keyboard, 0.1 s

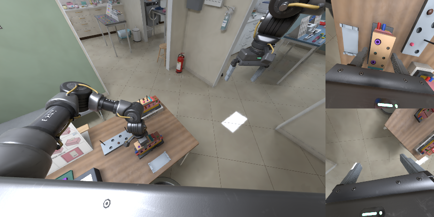R 358 305 420, 0 100 0, -100 0 4, 110. L -130 682 266, 0 100 0, -57 0 82, 68. Base. Camera 1620, 0 78 62, 100 0 0

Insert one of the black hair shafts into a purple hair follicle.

L> r4 s1
